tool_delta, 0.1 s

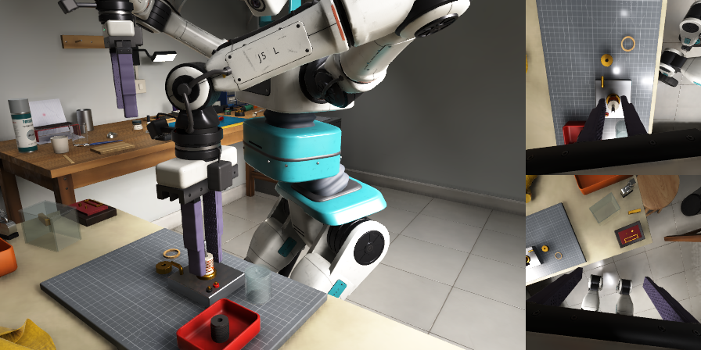R -288 115 820, 0 100 0, -42 0 91, 128. L -90 306 522, 0 100 0, 48 0 88, 32. Base. Camera 364, 0 31 95, 100 1 0

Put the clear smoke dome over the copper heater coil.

L500500487 B500500500
